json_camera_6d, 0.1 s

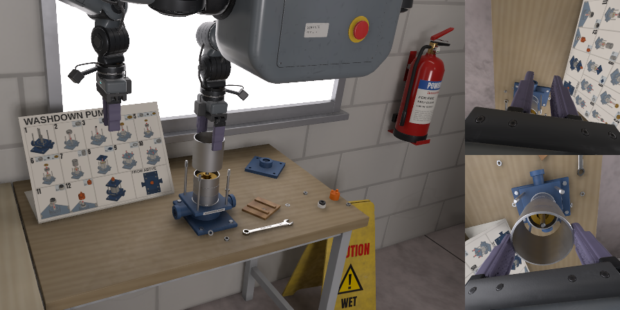R -66 -44 1352, -9 90 42, 48 41 -77, 86. L -301 -79 1201, -9 90 43, -48 -41 77, 28. Base. Camera 1570, 9 -90 -42
{"right": {"position": [-0.066, -0.044, 1.352], "rotation": [0.872, -0.130, 0.472, 0.481, 0.412, -0.774], "gripper": 0.086}, "left": {"position": [-0.301, -0.079, 1.201], "rotation": [-0.873, 0.135, -0.468, -0.479, -0.413, 0.774], "gripper": 0.028}, "base": [0.000, 0.000, 0.000]}

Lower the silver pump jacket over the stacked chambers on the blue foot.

{"right": {"position": [-0.068, -0.025, 1.361], "rotation": [0.872, -0.129, 0.473, 0.481, 0.412, -0.774], "gripper": 0.077}, "left": {"position": [-0.301, -0.079, 1.201], "rotation": [-0.873, 0.135, -0.468, -0.479, -0.413, 0.774], "gripper": 0.028}, "base": [0.000, 0.000, 0.000]}
